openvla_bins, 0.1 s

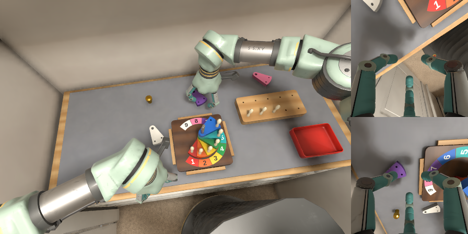R 107 -72 685, 4 44 90, -42 82 -38, 55, tips 0 -36 147, 31 18 146, -31 17 147. L -61 186 536, 6 43 90, 100 -4 -4, 55, tips 0 35 147, 30 -18 146, -31 -18 146. Base. Camera 683, -5 -43 -90

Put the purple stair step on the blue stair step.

127 125 134 128 132 136 98 128 128 128 128 128 128 128 128 128 128 128 128 128 128 128 98 128 128 128 128 128 128 128 128 128 128 128 128
